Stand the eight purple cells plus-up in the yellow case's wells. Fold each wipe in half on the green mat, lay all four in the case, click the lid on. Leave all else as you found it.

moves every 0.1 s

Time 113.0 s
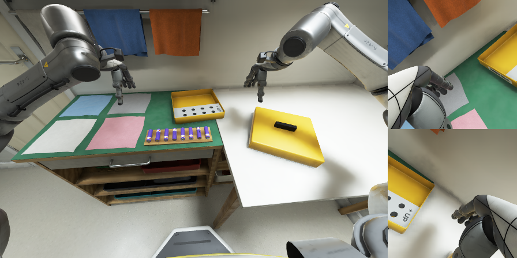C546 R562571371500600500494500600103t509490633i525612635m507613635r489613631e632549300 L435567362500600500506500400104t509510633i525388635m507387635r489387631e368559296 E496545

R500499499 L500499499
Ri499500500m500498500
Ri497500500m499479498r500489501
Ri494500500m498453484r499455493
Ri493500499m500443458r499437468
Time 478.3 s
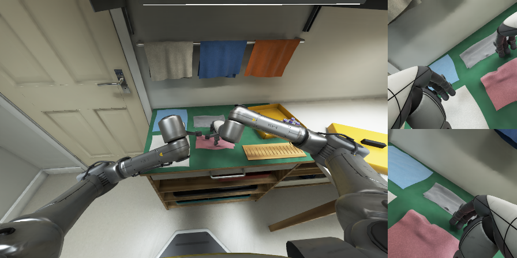C546 R527637365493599515498484599074t511505634i524596636m507596635r488596631e616590306 L486625349503600503509503400072t511493634i525405635m507405635r489404631e413618297 E496545

R499487497500500500500e500497502
R499482490498500500500t500501500e501493503
R499480483496500499500t501503501e501491504
R499481477493500499500t501504501
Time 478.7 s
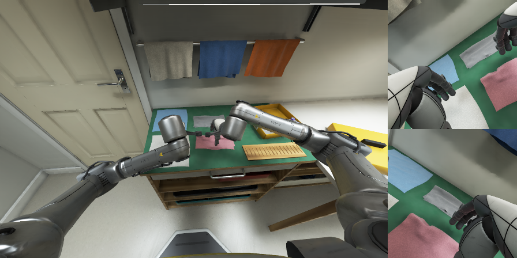C546 R527631361493599513498487599076t511504634i524596636m507596635r488596631e616588307 L486625349503600503509503400072t511493634i525405635m507405635r489404631e413618297 E496545

R499485475492500499500
R499489478493500500500t500501500
R499492484495500500500
R499495492
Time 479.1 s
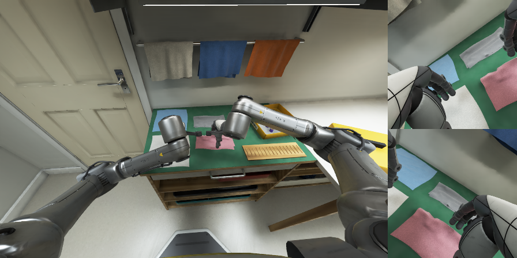C546 R527626353494600504498496600073t511506634i524596636m507596635r488596631e617585308 L486626349503600503509503400072t511493634i525405635m507405635r489404631e413618297 E496545

hold
R499499499
hold
B500501500
B498509500
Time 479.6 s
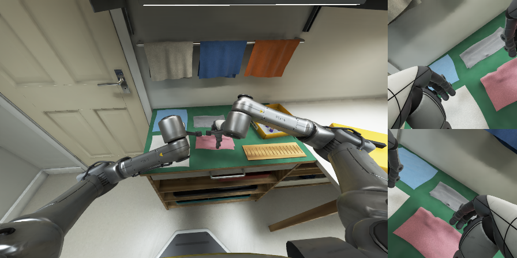C546 R527626352494600503498497600073t511506634i524596636m507596635r488596631e616585308 L486626349503600503509503400072t511493634i525405635m507405635r489404631e413618297 E496545

B495523500
B491538500
B488549501
B487556501
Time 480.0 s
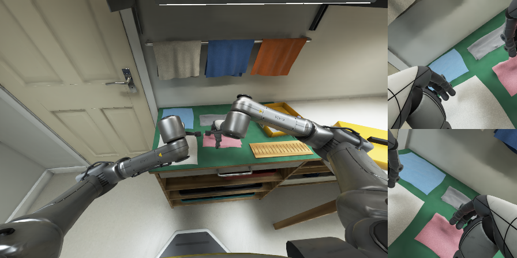C546 R526626352494600503498497600073t511506634i524596636m507596635r488596631e615585308 L485626349503600503510503401072t511493634i525405635m507405635r489404631e412618296 E496545

B487558500
B488554500
B489545500
B492533501
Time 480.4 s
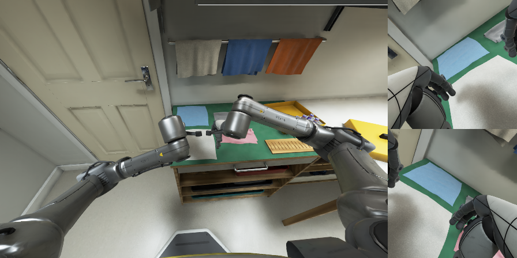C546 R527626352494600503498497600073t511506634i524596636m507596635r488596631e618585308 L486626349503600503509503400072t511493634i525405635m507405635r489404631e414618297 E496545

B496519501
hold
hold
hold
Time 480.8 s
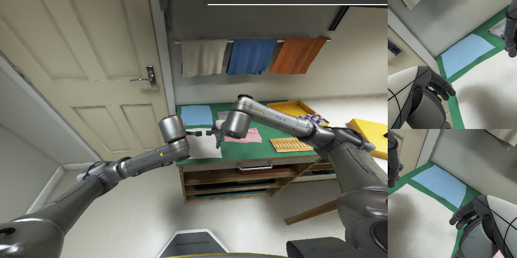C546 R527626352494600503498497600073t511506634i524596636m507596635r488596631e617585308 L486626349503600503509503400072t511493634i525405635m507405635r489404631e413618297 E496545

hold
hold
hold
hold
